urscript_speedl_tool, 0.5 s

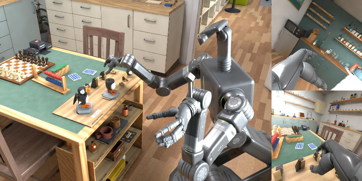R -184 846 1604, -57 81 14, -24 -33 92, 34, tips 15 13 125, 15 80 125, 6 44 74, -10 40 66, -22 39 60. L 65 567 690, -95 22 -22, -19 13 97, 96, tips 15 12 123, 21 -106 124, 4 -106 125, -13 -107 122, -28 -104 102. Base. Camera 1295, 1 53 85, 100 -1 0

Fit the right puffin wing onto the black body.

speedl(in_tool([-0.018, 0.072, 0.040, 0.20, -0.16, -0.66]), a=5) # right
rq_move(165) # right
set_thumb([0.000, 0.000, 0.000]) # right
set_index([0.000, 0.000, 0.000]) # right
set_middle([0.000, 0.000, 0.000]) # right
set_ring([0.000, 0.000, 0.000]) # right
set_little([0.000, 0.000, 0.000]) # right
speedl(in_tool([0.000, 0.001, 0.000, 0.00, 0.00, 0.00]), a=5) # left
rq_move(0) # left
set_thumb([0.000, 0.000, 0.000]) # left
set_index([0.000, 0.000, 0.000]) # left
set_middle([0.000, 0.000, 0.000]) # left
set_ring([0.000, 0.000, 0.000]) # left
set_little([0.000, 0.000, 0.000]) # left
set_base([0.000, 0.000, 0.000])
